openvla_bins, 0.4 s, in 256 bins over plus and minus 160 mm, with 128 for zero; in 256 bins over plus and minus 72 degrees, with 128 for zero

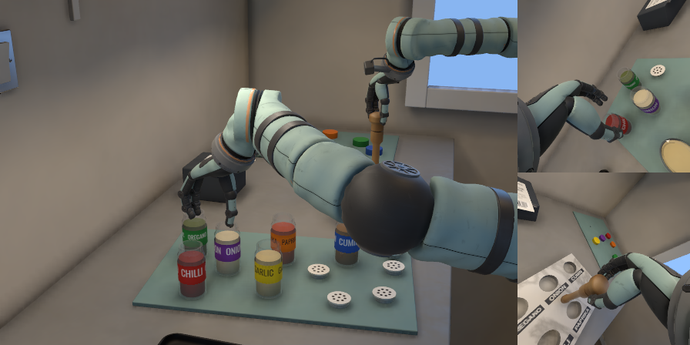R 254 -119 1287, 1 94 35, -18 -34 92, 37, tips 12 15 105, 21 64 106, 6 65 106. L -74 67 954, 1 94 35, 84 18 -51, 55, tips 12 -5 104, 20 -73 106, 5 -73 105. Base. Camera 530, -1 -94 -35

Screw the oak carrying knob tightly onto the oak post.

128 128 128 127 48 98 119 128 128 128 127 128 128 128 127 128 128 128 128 128 128 128 174 128 128 128 128 128 128 128 128 128 128 128 128
